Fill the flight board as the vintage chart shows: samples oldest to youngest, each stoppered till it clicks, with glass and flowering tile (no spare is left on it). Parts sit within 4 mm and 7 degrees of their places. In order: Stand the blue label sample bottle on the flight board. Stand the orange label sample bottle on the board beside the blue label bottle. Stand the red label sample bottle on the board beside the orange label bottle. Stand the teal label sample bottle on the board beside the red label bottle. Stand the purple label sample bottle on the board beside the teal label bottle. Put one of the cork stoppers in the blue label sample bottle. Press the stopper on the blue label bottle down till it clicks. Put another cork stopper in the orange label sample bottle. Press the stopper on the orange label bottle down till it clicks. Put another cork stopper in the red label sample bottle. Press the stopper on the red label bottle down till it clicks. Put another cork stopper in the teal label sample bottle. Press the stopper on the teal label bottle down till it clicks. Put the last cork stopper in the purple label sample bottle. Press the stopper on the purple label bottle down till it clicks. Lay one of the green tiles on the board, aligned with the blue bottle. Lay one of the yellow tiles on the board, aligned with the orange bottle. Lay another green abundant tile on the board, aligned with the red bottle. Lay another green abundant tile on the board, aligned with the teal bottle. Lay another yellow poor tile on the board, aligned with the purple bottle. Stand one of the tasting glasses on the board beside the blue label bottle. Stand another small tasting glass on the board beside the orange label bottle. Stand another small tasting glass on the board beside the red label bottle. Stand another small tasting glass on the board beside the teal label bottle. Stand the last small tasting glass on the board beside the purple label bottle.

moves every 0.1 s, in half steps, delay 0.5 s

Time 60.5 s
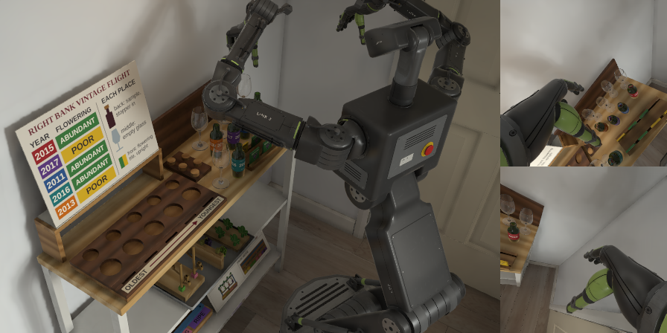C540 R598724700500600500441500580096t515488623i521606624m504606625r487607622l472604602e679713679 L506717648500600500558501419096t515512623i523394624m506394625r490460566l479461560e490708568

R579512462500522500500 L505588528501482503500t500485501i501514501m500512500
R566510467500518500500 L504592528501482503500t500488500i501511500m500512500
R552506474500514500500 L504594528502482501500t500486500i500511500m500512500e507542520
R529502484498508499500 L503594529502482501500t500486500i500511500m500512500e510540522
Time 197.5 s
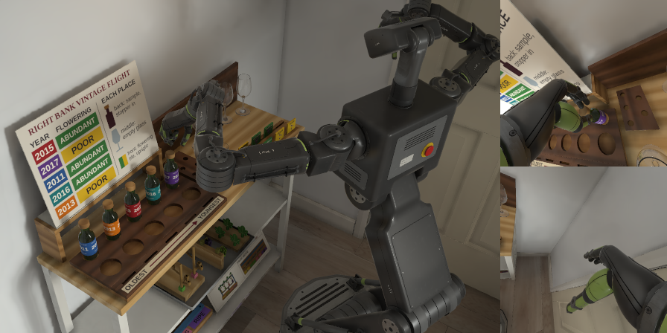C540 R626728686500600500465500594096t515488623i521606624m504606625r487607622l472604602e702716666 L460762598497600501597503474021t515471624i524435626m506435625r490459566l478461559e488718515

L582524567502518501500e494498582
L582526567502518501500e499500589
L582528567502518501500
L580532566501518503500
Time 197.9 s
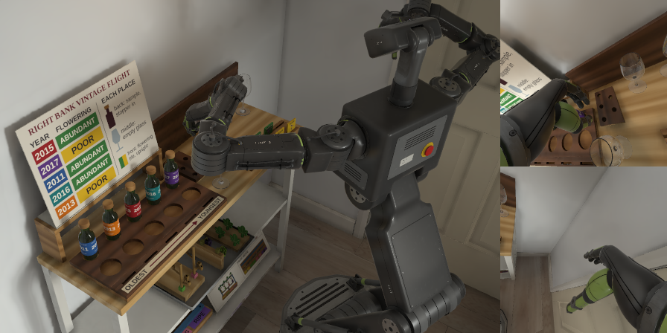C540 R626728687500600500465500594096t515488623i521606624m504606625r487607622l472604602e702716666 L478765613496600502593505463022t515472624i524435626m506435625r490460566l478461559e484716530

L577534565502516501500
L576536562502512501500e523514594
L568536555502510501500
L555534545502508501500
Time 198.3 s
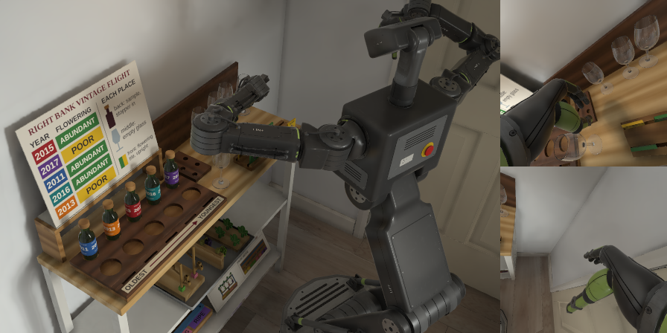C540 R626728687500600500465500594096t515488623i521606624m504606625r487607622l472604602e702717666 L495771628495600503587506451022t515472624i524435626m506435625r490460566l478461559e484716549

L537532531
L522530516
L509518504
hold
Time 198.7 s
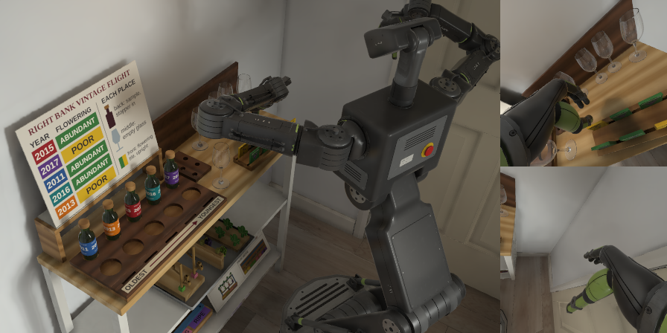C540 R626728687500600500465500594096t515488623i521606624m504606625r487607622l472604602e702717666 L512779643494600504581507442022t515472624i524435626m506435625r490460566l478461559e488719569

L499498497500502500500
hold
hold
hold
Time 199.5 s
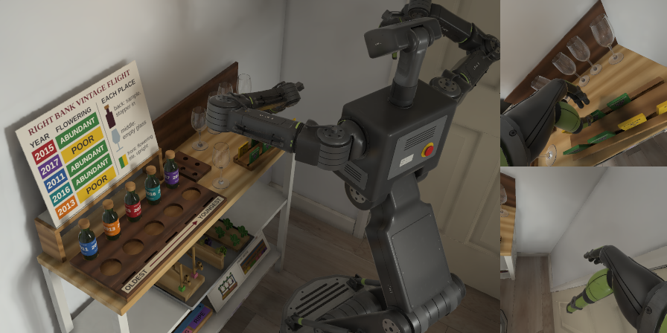C540 R627728687500600500465500593096t515488623i521606624m504606625r487607622l472604602e702717666 L520786649494600504579508439022t515472624i524435626m506435625r490460566l478461559e491724576

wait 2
L499498493
L496502490
L496508490
L497514492
L498522495e503510503
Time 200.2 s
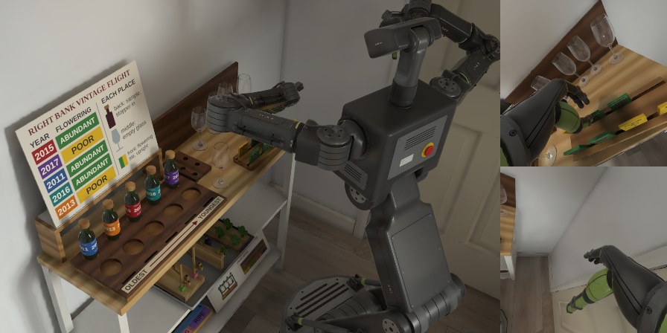C540 R627728687500600500465500594096t515488623i521606624m504606625r487607622l472604602e702717666 L519786649494600505579508439022t515472624i524435626m506435625r490460566l478461559e491724576

L500530496e501510503
L501530498
L500528496t500495500i500506500m500505500
L500516496
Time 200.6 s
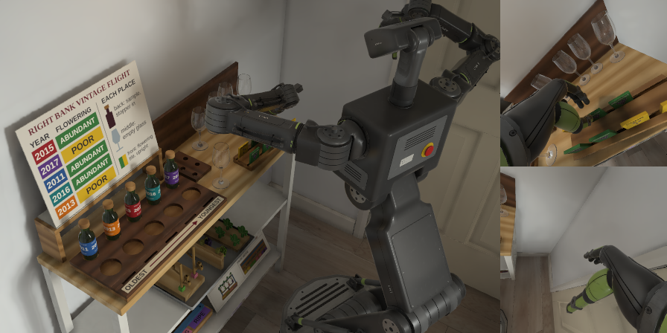C540 R627728687500600500465500594096t515488623i521606624m504606625r487607622l472604602e702717666 L519788648494600505579508439022t515472624i524435626m506435625r490460566l478461559e491725575

L499508497i500506500m500505500
Lt500496500i500506500m500505500
Li500506500m500505500
Lt500496500i500506500m500505500
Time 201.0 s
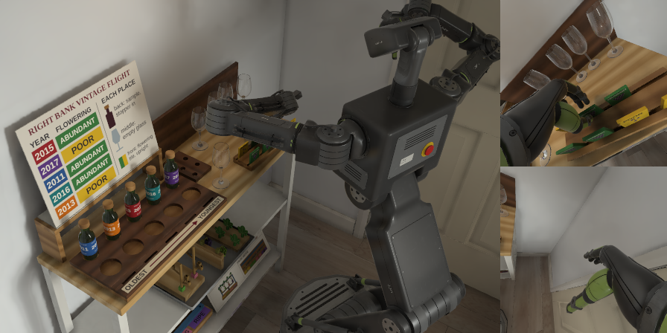C540 R627729687500600500465500594096t515488623i521606624m504606625r487607622l472604602e702716666 L519795648494600504579507439020t515471624i524436626m506436625r490460566l478461559e491728575

Lt500496500i500506499m500505500
Lt500501500i500502499m500505500
Lt500495498i499504498m500502498
Lt501488496i498505498m500503497r500500497l501499498
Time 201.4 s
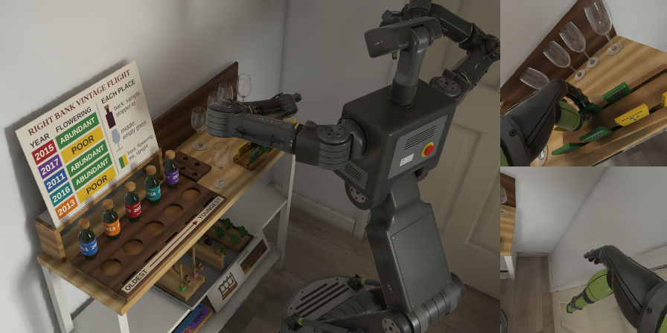C540 R627728687500600500465500594096t515488623i521606624m504606625r487607622l472604602e702716666 L519796648494600505579508439007t515465624i524444626m506443625r490460566l478461559e491728575

Lt502482494i498507498m500504497
Li498507497r500500497l501500497
Li498509497m499506497r500500497l500500498
Lm499507497l500500498
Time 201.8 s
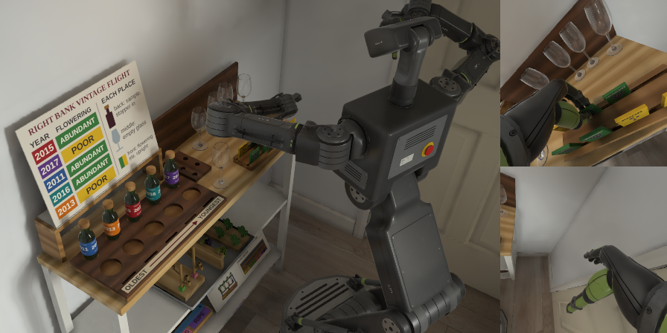C540 R627728687500600500465500594096t515488623i521606624m504606625r487607622l472604602e702716666 L519796648494600505579508439003t515466625i524447625m506447626r490460566l478461559e491728575

Lr500500497l500500498
L499496497
L499482497r500499497l501499498
L499466497
L489448495r500499497l500499498
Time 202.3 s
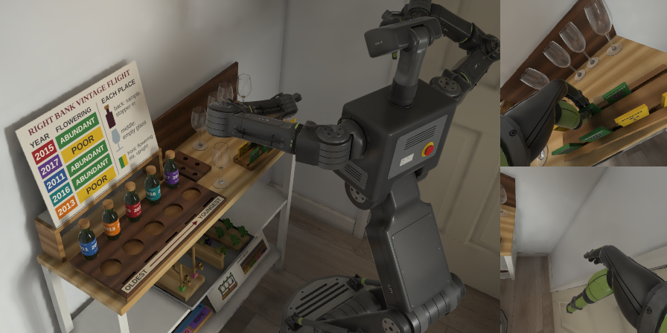C540 R627728687500600500465500593096t515488623i521606624m504606625r487607622l472604602e702716666 L519796648494600505579508439001t515463624i524447626m506446625r490460561l479460556e491728575

Re500500500 L475436492e489460476
L459430483e483458458
L448432469499500497500r500499499l500499499e481460442
L436442451497500497500
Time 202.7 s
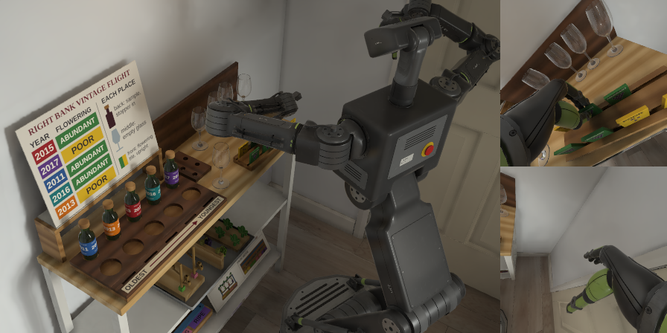C540 R627728687500600500465500593096t515488623i521606624m504606625r487607622l472604602e702716666 L519793648494600505579507439001t515463624i524448626m506446625r490459559l479459553e491727575

L430452440497500497500
L429460431495498496500
L431462427495498496500
L433462426495500496500e497492403
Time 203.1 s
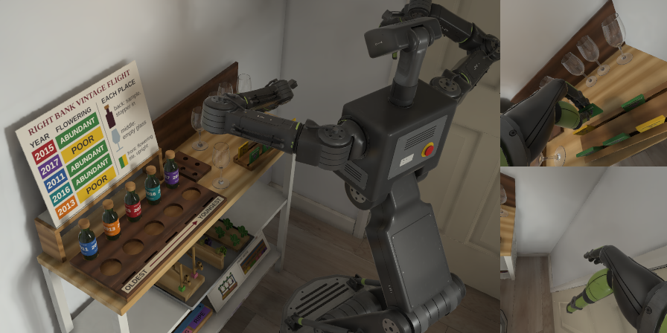C540 R627728687500600500465500594096t515488623i521606624m504606625r487607622l472604602e702716666 L510779644494600504579507439001t515463624i524448626m506446625r490459557l478459552e487718566

L434464424495500496500e504494404
L438464422493500495500e509496406
L438466420493498495500
L438470420493498495500
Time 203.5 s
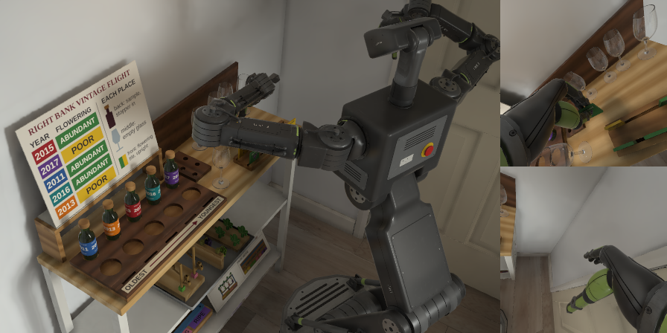C540 R626728687500600500465500593096t515488623i521606624m504606625r487607622l472604602e702716666 L495769630497600501580503440001t515463624i524448626m506446625r490458556l478458551e483715545

L439476418492500494500
L439484413492500494500
L441492412492498494500
L442496411492498494500
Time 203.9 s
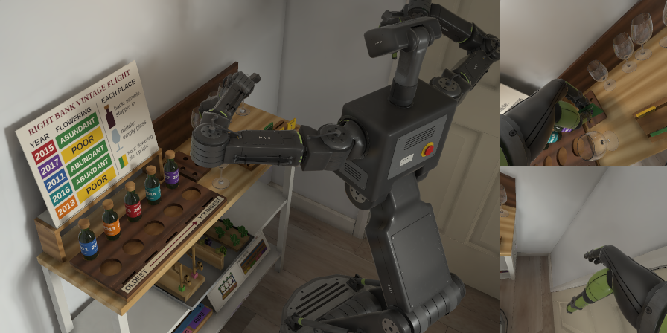C540 R626728687500600500465500594096t515488623i521606624m504606625r487607622l472604602e702716666 L481762613501600497580498440001t515463624i524448626m506446625r490458556l478458551e485715524

L443498409492498492500
L445500409492498492500
L447500408490500493500
L449500409490500493500
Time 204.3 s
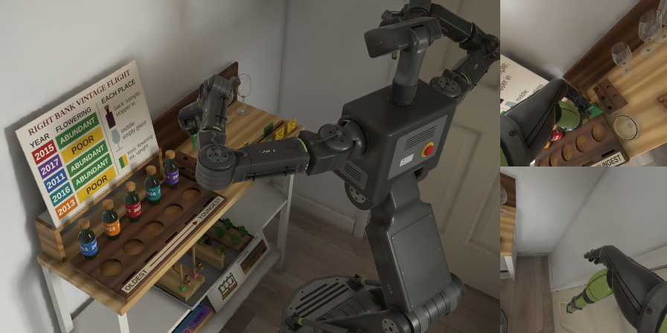C540 R626728687500600500465500593096t515488623i521606624m504606625r487607622l472604602e702716666 L468759595505599491580491441001t515463624i524448626m506446625r490458556l478458551e490719508

L449500409492498494500
L450502407492498494500
L455504407492500494500e517514479
L455506407492500494500e516514483
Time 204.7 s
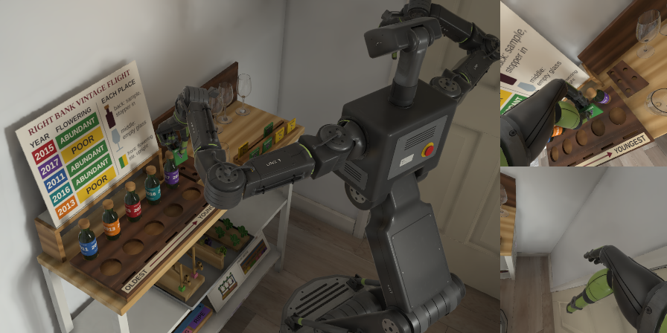C540 R626728686500600500465500593096t515488623i521606624m504606625r487607622l472604602e702716666 L456759575511598485580482442001t515463624i524448626m506446625r490458556l478458551e496722498

L455508405493498495500e514512487
L460508405493498495500e512510488
L462512406493500497500
L463518406493500497500
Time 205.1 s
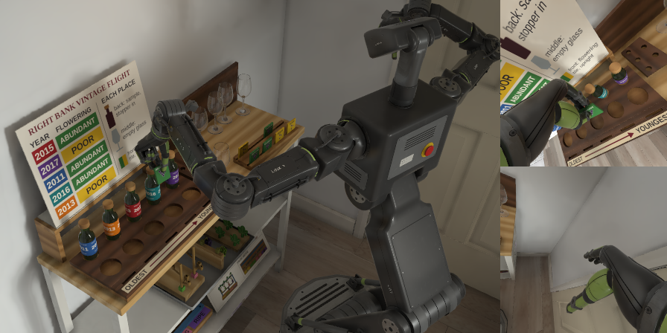C540 R626728686500600500465500594096t515488623i521606624m504606625r487607622l472604602e702717666 L445760555516597479579475444001t515463624i524448626m506446625r490458556l478458551e500725492

L467526408493498497500
L474542413494498498500
L480558420496500498500
L484566426496500498500
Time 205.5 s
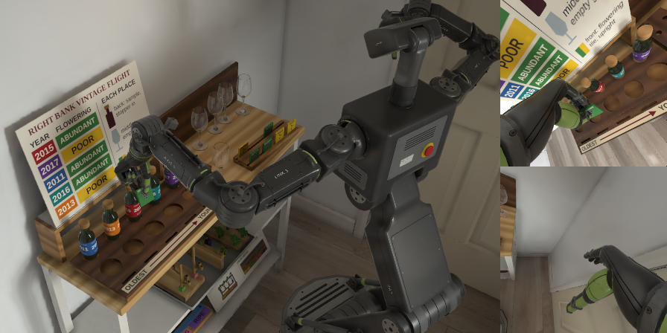C540 R626728686500600500465500593096t515488623i521606624m504606625r487607622l472604602e702716666 L435762534520595475578469446001t515463624i524448626m506446625r490458556l478458551e503727489

L488568430496500498500
L495560439
L502552449
L508540466
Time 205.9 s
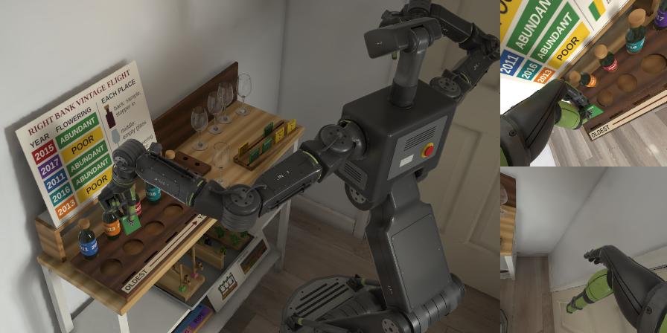C540 R626728686500600500465500593096t515488623i521606624m504606625r487607622l472604602e702716666 L429772515523593472578465448001t515463624i524448626m506446625r490458556l478458551e504727487

L509528478
L507514490
hold
hold
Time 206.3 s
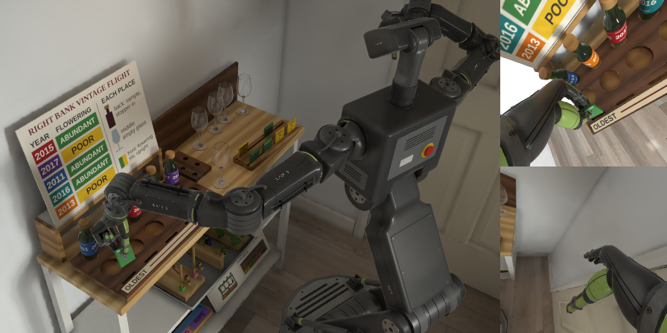C540 R626728686500600500465500594096t515488623i521606624m504606625r487607622l472604602e702716666 L427786501524592470577463449001t515463624i524448626m506446625r490458556l478458551e506728485

hold
hold
L501496503
L502496505
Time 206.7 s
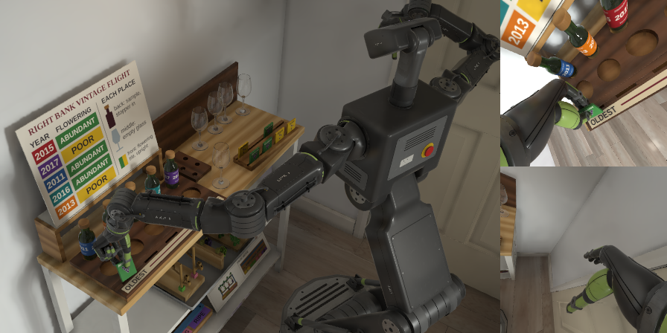C540 R626728686500600500465500594096t515488623i521606624m504606625r487607622l472604602e702716666 L428790498524592470578463449001t515463624i524448626m506446625r490458556l478458551e507729484

L504494506
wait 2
L502498501
L499502502500498500500
L497504503499496502500
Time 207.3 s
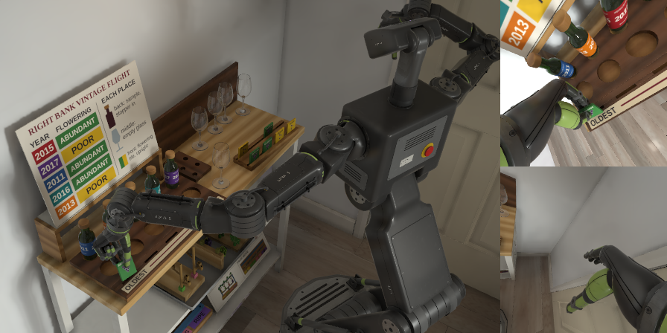C540 R626728686500600500465500594096t515488623i521606624m504606625r487607622l472604602e702716666 L428790499524593470578464449001t515463624i524448626m506446625r490458556l478458551e507729484

L497506503498494504500
L497506501498494504500
L500506500
L499506502
L498502504
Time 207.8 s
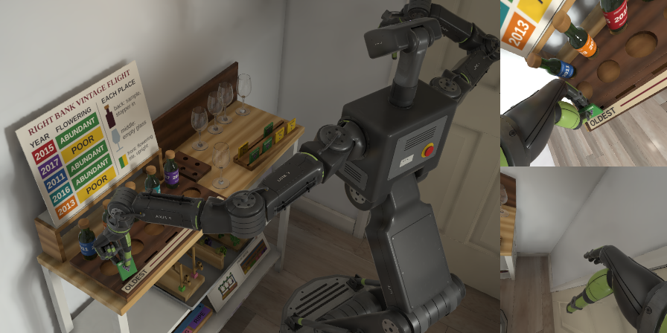C540 R626728686500600500465500593096t515488623i521606624m504606625r487607622l472604602e702716666 L428790499524593471578464449001t515463624i524448626m506446625r490458556l478458551e507729484

L500498506502500501500e502510501
L501496507503500503500e509514495
L505496504506500511500e519510482
L512498498512500518500
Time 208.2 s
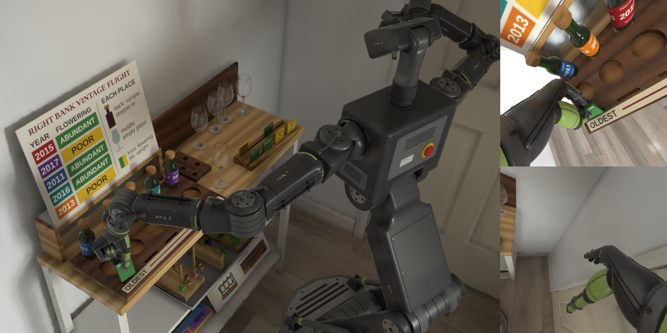C540 R626728686500600500465500593096t515488623i521606624m504606625r487607622l472604602e702716666 L427792499523593471580465452001t515463624i524448626m506446625r490458556l478458551e507728484

L518496494516500524500
L518494494516500524500t504485494i497509496r499499499
L516496494516500524500
L513500495515500521500
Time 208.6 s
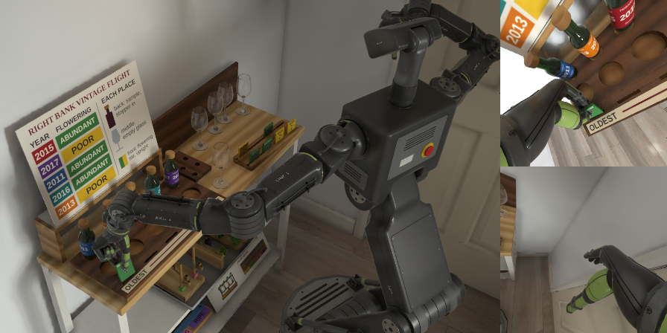C540 R626728686500600500465500593096t515488623i521606624m504606625r487607622l472604602e702716666 L427792500521594472581467452001t515463624i524448626m506446625r490458556l478458551e509730483

L513502495516500520500
L513504495517500516500
L509504493517500511500e529534493
L506506492516500504500
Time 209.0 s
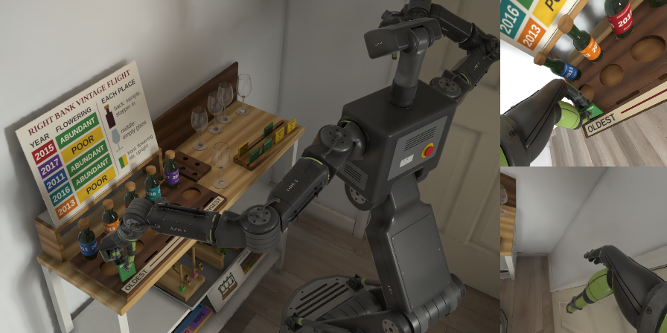C540 R626728686500600500465500594096t515488623i521606624m504606625r487607622l472604602e702716666 L429792499505598483585487449001t515463624i524448626m506446625r490457556l478458551e520735475

L501508492514500497500
L498506495513500495500
L497504497509500495500
hold
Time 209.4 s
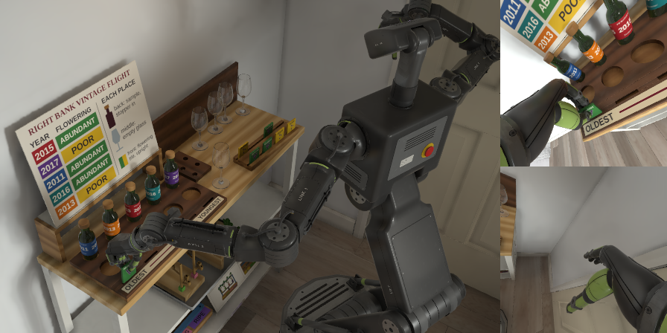C540 R626728686500600500465500593096t515488623i521606624m504606625r487607622l472604602e702716666 L431793498491599495586505449001t515463624i524448626m506447625r490457556l478458551e529741471

hold
hold
L501496503t501492498i499504499m500503499
Lt500499500i500501500m500501500
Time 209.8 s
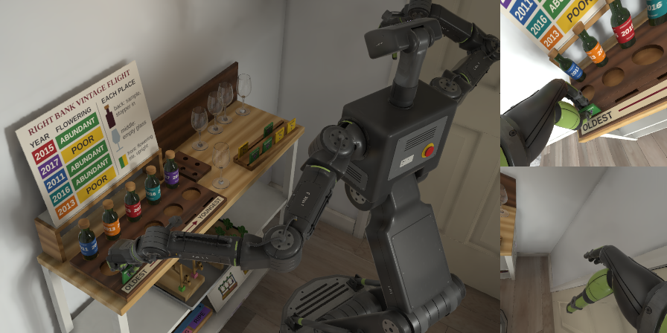C540 R626728686500600500465500593096t515488623i521606624m504606625r487607622l472604602e702716666 L431795497492600505586509449001t515463624i524448625m506447625r490457556l478458551e528744472

L502496501t500502500i500498500m500498500
L502496501t500504500i500495500m500496500
Lt500506500i500487501m500492500r500501502l500501501
L501494503i500491500m500493500r501503503l501502505
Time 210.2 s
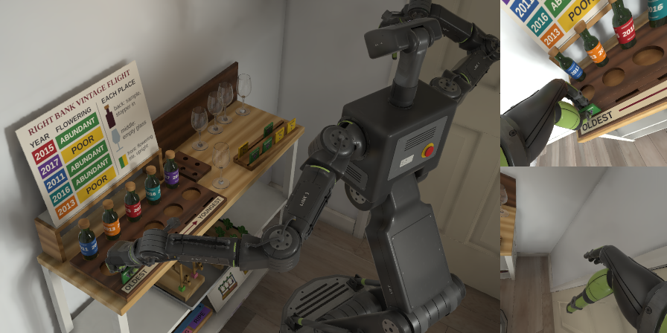C540 R626728686500600500465500594096t515488623i521606624m504606625r487607622l472604602e702716666 L431795496493600506586509449001t515463624i524448626m506447625r490457556l478458551e528744472

L501480503t500501500i500496499r500502506l500501503
L501466503r500501504l501502504
L508456508l501502503
L519456517t500502500i500497500m500497500r500500502
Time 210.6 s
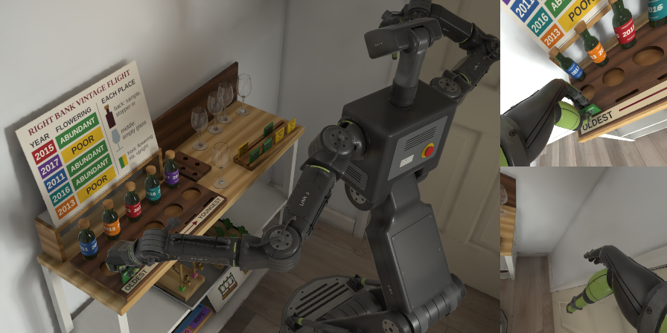C540 R626728686500600500465500594096t515488623i521606624m504606625r487607622l472604602e702716666 L431795496493600506586509449008t515467624i524444626m506443625r490457556l478458551e528744472

L535462530r500500502l500500502
L549470544r500500502
L559472560500502500500r500500502l500500501e539496484
L566472571r500500502l500500501e539496486
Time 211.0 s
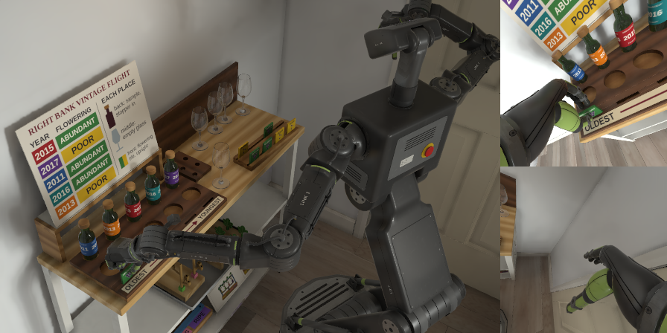C540 R626728686500600500465500594096t515488623i521606624m504606625r487607622l472604602e702716666 L431790497493600506586509449017t515469624i524438625m506438625r490460561l478461556e529742471

L564474579500502500500r500500502e529490488
L560476584e518492493
L556476589501504498500e503490497
L550474588e490494502
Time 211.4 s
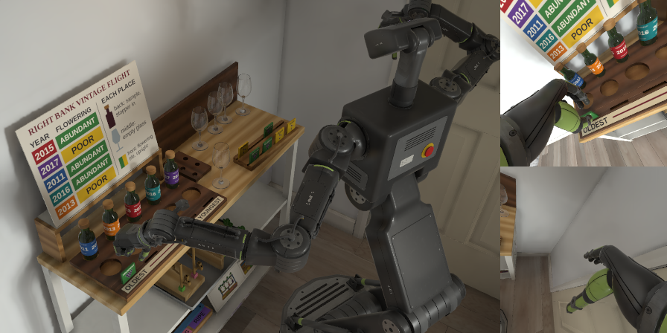C540 R626728686500600500465500594096t515488623i521606624m504606625r487607622l472604602e702716666 L439782504493600505586509449021t515471624i524435625m506435625r490460564l478461558e536740468

L548474592501504498500
L545474595
L543476594500504500500e457490514
L542476596e445490522
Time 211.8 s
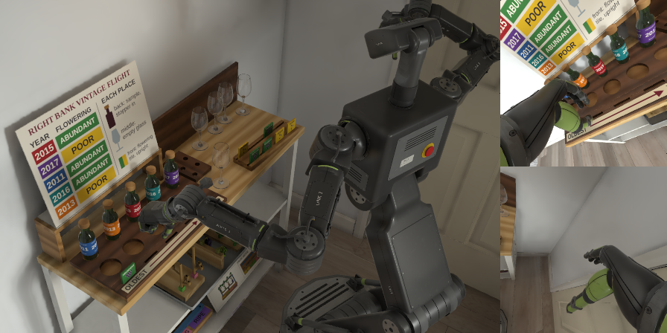C540 R627728686500600500465500594096t515488623i521606624m504606625r487607622l472604602e702716666 L453777521492600505585509448022t515471624i524435625m506435625r490460566l478461559e541738466

L538476594501502498500e437488526
L538474594501504498500e429484535
L538474594e424480542
L540476595498504499500e415472553
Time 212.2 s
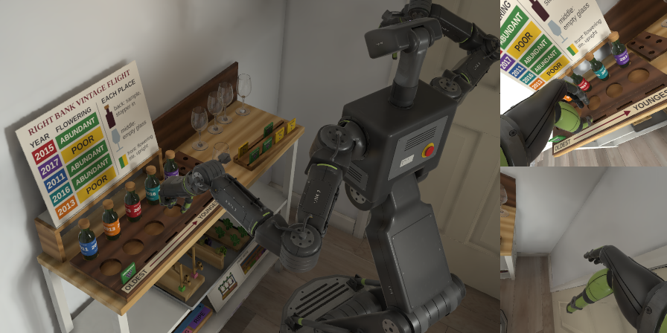C540 R627728686500600500465500594096t515488623i521606624m504606625r487607622l472604602e702716666 L464772541493600505584509446022t515471624i524435625m506435625r490460566l478461559e535736468

L540476595498504499500e413472563
L540476595500504500500
L540474595
L543480594500502500500
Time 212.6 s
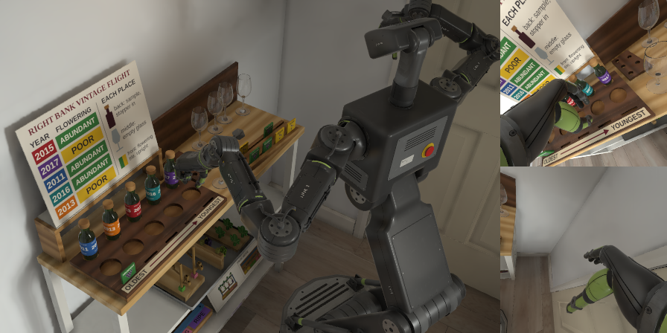C540 R626728686500600500465500593096t515488623i521606624m504606625r487607622l472604602e702716666 L472766561493600505582509444022t515471624i524435625m506435625r490460566l478461559e519733475

L545482595500504500500
L545490593
L545508588500502500500
L544524586500504500500
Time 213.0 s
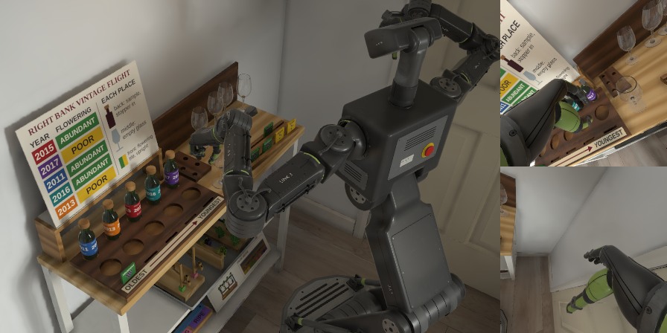C540 R626728686500600500465500593096t515488623i521606624m504606625r487607622l472604602e702716666 L481761582493600505581508442022t515471624i524435625m506435625r490460566l478461559e501725491

L541542578e475484605
L541558574
L538564568
L538566564500502500500
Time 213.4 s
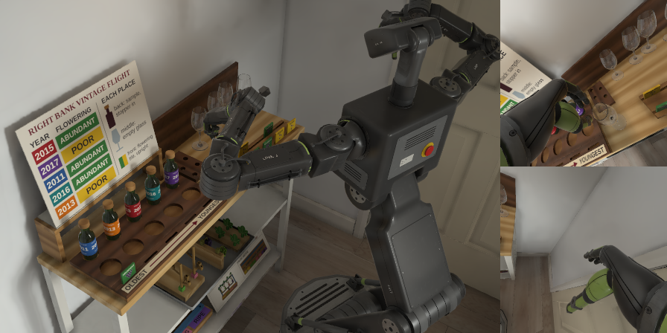C540 R626728687500600500465500594096t515488623i521606624m504606625r487607622l472604602e702716666 L491759602493600505580508440022t515471624i524435625m506435625r490460566l478461559e488717515

L533558555
L530550547
L520542530
L513532516
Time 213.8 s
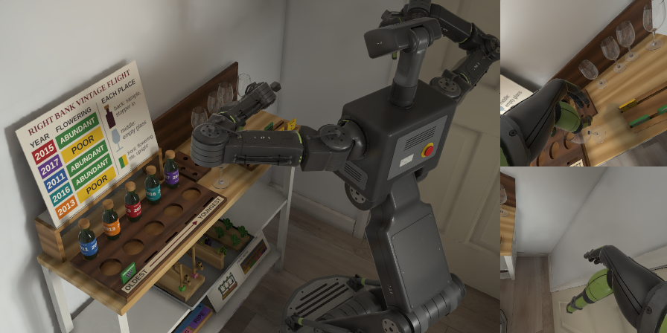C540 R626728687500600500465500594096t515488623i521606624m504606625r487607622l472604602e702717666 L500770620494600504579508439022t515471624i524435625m506435625r490460566l478461559e483717538

L506516507
hold
L499498497
hold
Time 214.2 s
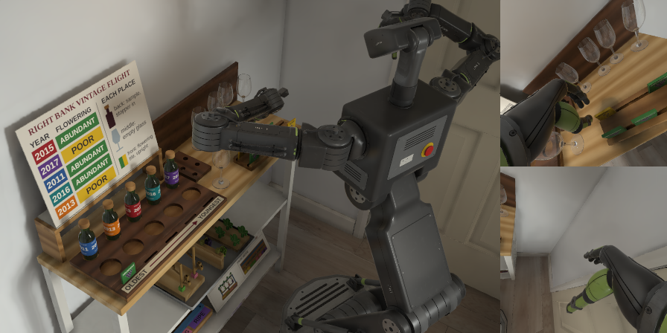C540 R626728687500600500465500594096t515488623i521606624m504606625r487607622l472604602e702716666 L507782632494600504578507438022t515471624i524435625m506435625r490460566l478461559e484722554

hold
hold
L500500496
hold
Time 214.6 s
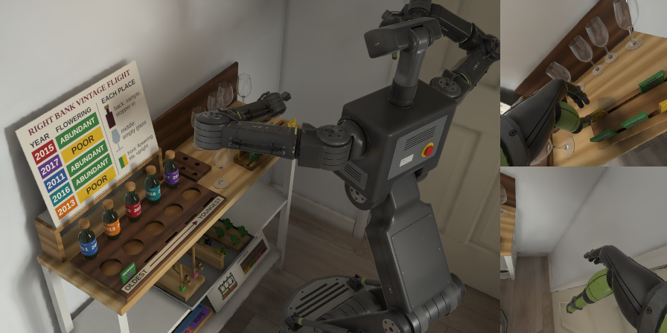C540 R627728687500600500465500593096t515488623i521606624m504606625r487607622l472604602e702717666 L508786634494600504579508439022t515471624i524435625m506435625r490460566l478461559e484723556

L500500496
L500498496
hold
hold
L499506497
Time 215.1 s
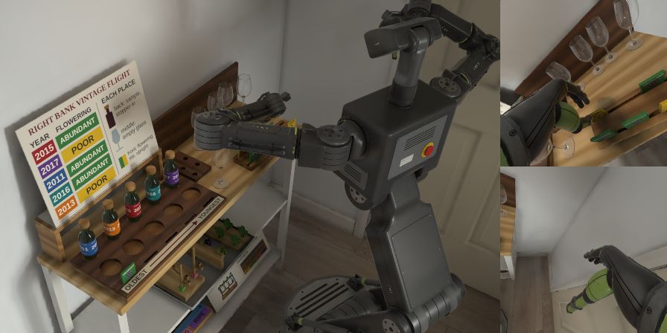C540 R627728687500600500465500594096t515488623i521606624m504606625r487607622l472604602e702717666 L508786633494600504578508438022t515471624i524435625m506435625r490460566l478461559e484724555

L501516498e499504502
L501526498500502500500e499508502
L501532498e499512502
L501532498e499516502
L501526498t500496500i500505500m500505500e499512502
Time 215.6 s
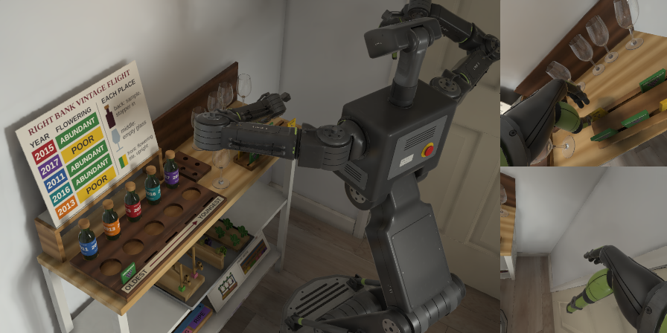C540 R627728687500600500465500594096t515488623i521606624m504606625r487607622l472604602e702717666 L508786633494600505578508438022t515471624i524435625m506435625r490460566l478461559e484724555

L500518496
L499508497t500496500i500505500m500505500
Lt500496500i500505500m500505500
L501500498t500496500i500505500m500505500
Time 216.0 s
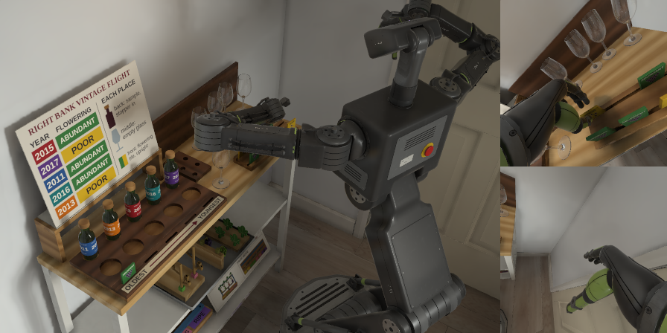C540 R627728687500600500465500594096t515488623i521606624m504606625r487607622l472604602e702716666 L508792633494600504578507438022t515471624i524435625m506435625r490460566l478461559e485726556

Lt500496500i500505500m500505500
Lt500496500i500505500m500505500
Lt500496500i500505500m500505500
Lt500497499i499502499m500502499
